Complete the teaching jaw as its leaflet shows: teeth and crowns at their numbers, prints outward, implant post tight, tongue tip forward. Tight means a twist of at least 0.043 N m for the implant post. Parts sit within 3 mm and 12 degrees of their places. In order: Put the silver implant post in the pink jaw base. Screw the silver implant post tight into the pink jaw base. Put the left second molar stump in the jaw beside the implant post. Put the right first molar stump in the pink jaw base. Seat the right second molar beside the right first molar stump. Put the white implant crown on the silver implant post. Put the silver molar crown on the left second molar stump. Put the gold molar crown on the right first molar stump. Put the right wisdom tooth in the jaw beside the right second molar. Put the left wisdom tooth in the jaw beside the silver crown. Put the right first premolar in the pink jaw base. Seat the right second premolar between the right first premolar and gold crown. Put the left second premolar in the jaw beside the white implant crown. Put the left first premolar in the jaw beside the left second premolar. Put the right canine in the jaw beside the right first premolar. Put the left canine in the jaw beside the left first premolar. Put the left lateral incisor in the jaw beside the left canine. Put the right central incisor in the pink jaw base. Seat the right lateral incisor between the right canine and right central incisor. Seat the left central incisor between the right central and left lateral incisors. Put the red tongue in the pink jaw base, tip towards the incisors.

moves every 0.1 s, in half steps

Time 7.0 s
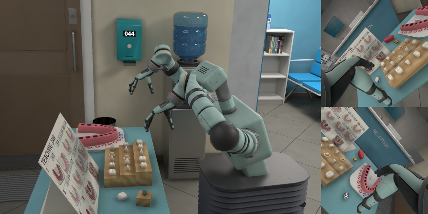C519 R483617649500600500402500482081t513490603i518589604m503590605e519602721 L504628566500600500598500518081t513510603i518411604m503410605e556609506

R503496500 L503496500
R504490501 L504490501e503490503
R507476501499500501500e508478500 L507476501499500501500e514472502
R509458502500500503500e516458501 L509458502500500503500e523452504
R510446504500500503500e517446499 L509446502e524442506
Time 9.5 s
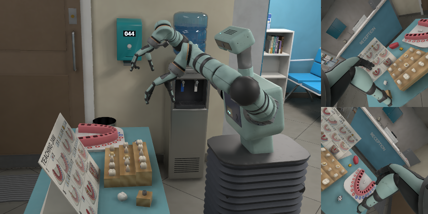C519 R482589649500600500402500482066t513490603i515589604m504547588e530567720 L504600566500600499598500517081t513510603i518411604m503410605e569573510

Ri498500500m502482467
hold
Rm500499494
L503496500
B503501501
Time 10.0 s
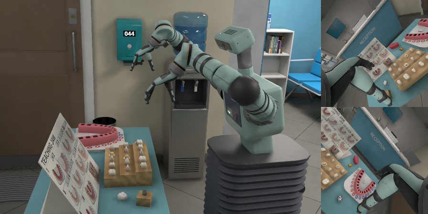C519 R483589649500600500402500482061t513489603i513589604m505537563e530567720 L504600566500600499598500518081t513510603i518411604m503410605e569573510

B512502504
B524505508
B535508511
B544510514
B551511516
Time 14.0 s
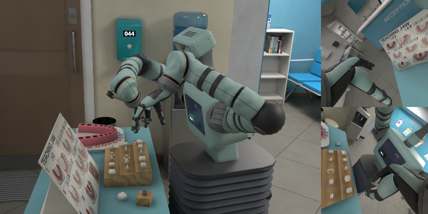C519 R489624554499600502578500562015t512520604i513558606m505537562e481575608 L497597492500600500582500557081t513510603i518411604m503410605e577581475

R525530436496586499500e471576490 L542494471500490500500
R520532435496588499500 L547494472500490500500
R518538438496588499500 L550494474499490499500
R512548438494586500500 L548494476499490499500
R504560442494586500500 L548494476500490500500
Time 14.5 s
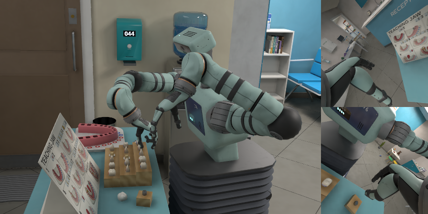C519 R494636536500600502599501486015t512520604i513558606m505537562e475593608 L509596484500600500576500564081t513510603i518411604m503410605e590586477

R496580448494580500500 L550496477500490500500
R492596455494570500500 L548496479500490500500
R491598471494552500500 L546496482499492499500
R489592485496532502500 L543496485499492499500
R493576493496518502500 L536496489501492499500
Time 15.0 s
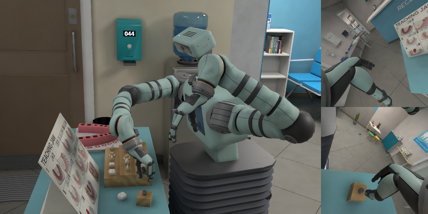C519 R492662527501600502580500440015t512520604i513558606m505537562e471610610 L522596478500600500571500571081t513510603i518411604m503410605e601590482

R496560499496508502500 L529496494501494499500e514512505
R497540503 L518496498
R497522503 L511496499
R500508503499502501500 L507496501500498500500
L503496503
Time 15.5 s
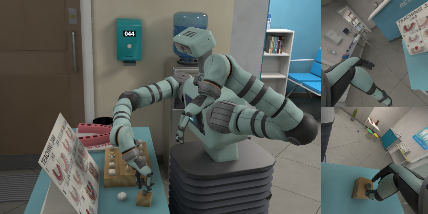C519 R492670526500600500578500438015t512520604i513558606m505537562e471616611 L525596477500600500569500573081t513510603i518411604m503410605e604592483

hold
hold
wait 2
R502494504 L503494505
L502492507
hold
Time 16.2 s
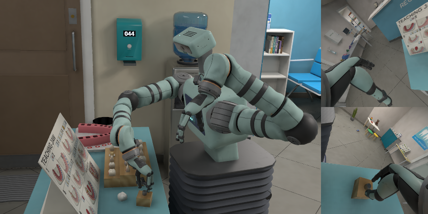C519 R492670526500600500578500438015t512520604i513558606m505537562e471616611 L525596477500600500569500573081t513510603i518411604m503410605e604591483

hold
R504508501t500502500i499498500
R506518500t500505500i500495500
R503518500i500494500
R501510501t500504500i500494500 L503496503
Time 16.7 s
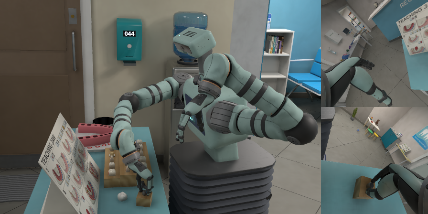C519 R492674526500600500578500438009t513524604i513554606m505537562e472618610 L525596477500600500569500573081t513510603i518411604m503410605e604591483

R503504503t500504500i500494500
Ri501494500
Rt500499500
Rt500505499i501492498
Rt501511497i502487495m500500497
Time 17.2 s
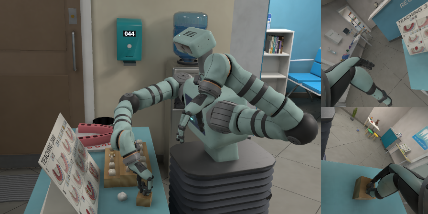C519 R492674526500600500578500438006t512525605i513550606m505537562e472618610 L526596477500600500569500573081t513510603i518411604m503410605e604591483

Rt502517495i503483493
Rt502516494i503485493
Rt502518494i503484494m500500497
hold
Rm500500497
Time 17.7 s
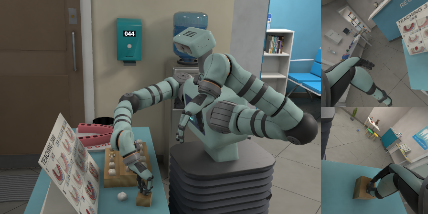C519 R492674526500600500578500438004t513526604i514549606m506537558e472618610 L526596477500600500569500573081t513510603i518411604m503410605e604591483

hold
R503498503i502483493m500500497
R504494501
R504480501
R501458501500498500500t502512497i502488496m500500498
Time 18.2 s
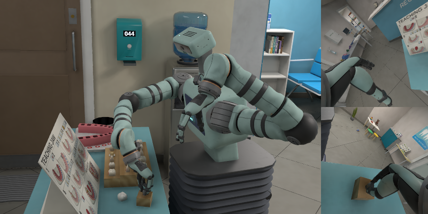C519 R492671526500600500578500438005t513526604i513549606m506537555e472617610 L525596477500600500569500573081t513510603i518411604m503410605e604591483

R500426506499494499500t501507498i501492497m500501498
R495406517499486499500t501508498
R482414548500462500500t501510497
R466432580501436501500t502511497i502490497
R456452597500424500500t502513496i502488496
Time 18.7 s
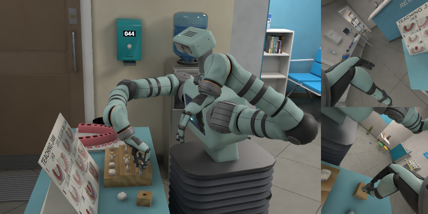C519 R487651538499600499595501469006t513526604i513550606m506538553e468605614 L526596477500600500569500573081t513510603i518411604m503410605e604591483

R452470605501422499500t502514496i503486495
R453480610503424500500t501516495i502484494
R453484610503426500500t502517494i503483493
R453488610503428500500
R453490610503430500500
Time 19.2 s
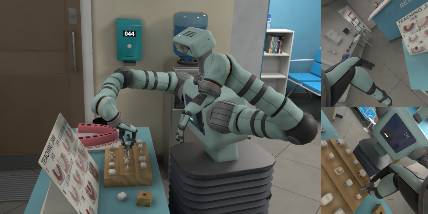C519 R473647567500600498593501538005t513527604i516550606m506538553e463594625 L526596477500600500569500573081t513510603i518411604m503410605e604592483

R453492610503430500500
R453494610504432501500
R451494612504434501500
R451494612503434500500
R451496612503432500500
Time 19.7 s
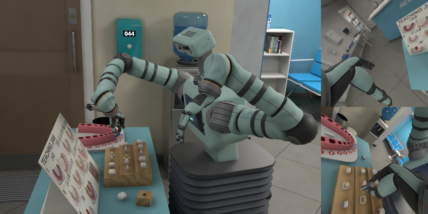C519 R459646596501600499552501586004t512527604i517550606m506538553e462580641 L526596477500600500569500573081t513510603i518411604m503410605e604592483

R453498613501432501500t504516495i499482493
R451498612501434501500
R451498612503434503500
R453500610503432503500t504517494i503483493
R451500612503432500500
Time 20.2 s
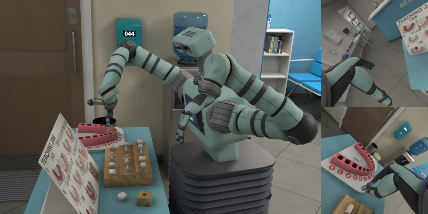C519 R445646626500600499491501600005t515526604i513549606m506538553e466569663 L526596477500600500569500573081t513510603i518411604m503410605e604592483

R451500612503432500500
R451502612501432501500t500517494
R453506610501430501500
R453508610501428501500e554530629
R451510609500426503500e566558639
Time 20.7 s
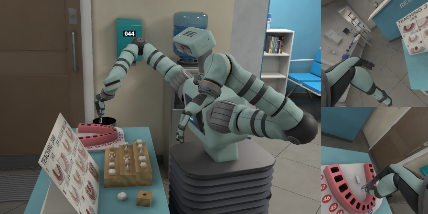C519 R431648656501600499431501573005t516526604i513549606m506538553e477570695 L526596477500600500569500573081t513510603i518411604m503410605e604592483

R452516608500426503500e578572631
R458522602501428501500t499516494e581570607
R464526591501432501500
R473530570500446503500
R483534544500460503500
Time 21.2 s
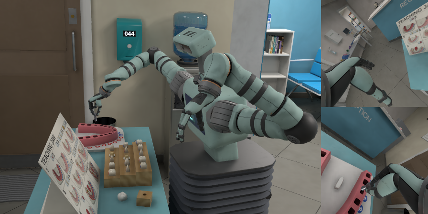C519 R421656678501600500402501521005t515526604i513549606m506538553e496585719 L526595477500600500569500573081t513510603i518411604m503410605e604592483

R490530523500478503500
R498522511499492501500
R502510504t498514496i502486495
Rt498509498i502490497
Rt497508498i501492497
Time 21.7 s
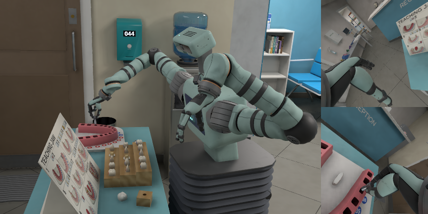C519 R420660680500600499401501515006t513526605i513550606m506538553e497586721 L525596477500600500569500573081t513510603i518411604m503410605e604592483

Rt499508498
hold
Rm500500501
hold
R501498499
hold
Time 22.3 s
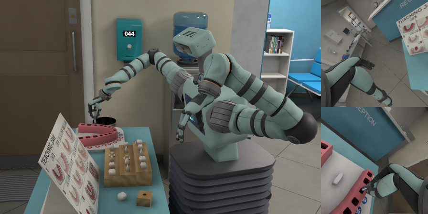C519 R420660680500600499401500515006t512526605i513550606m506538553e497586720 L525596477500600500569500573081t513510603i518411604m503410605e604592483

hold
hold
R504498501
R504500504501498501500
R504504504
R504508504
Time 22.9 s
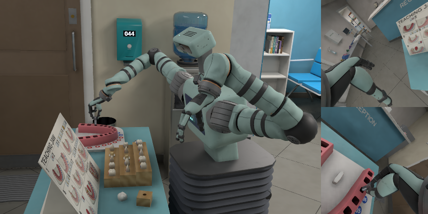C519 R420661681500600500401500514006t512526605i513550606m506538553e497587721 L525596477500600500569500573081t513510603i518411604m503410605e604592483

R503508503
R503508500
R501508499
R500508500
R501508501
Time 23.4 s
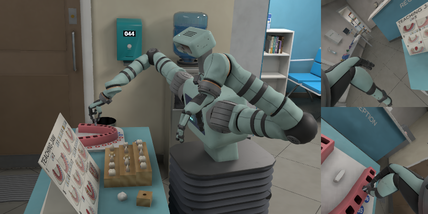C519 R420665681500600500401500514006t512526605i513550606m506538553e496587720 L525596477500600500569500573081t513510603i518411604m503410605e604592483

R501508501t502509498i501492498
R503506500
R503506500
R501508501
Rt501510497i501491497
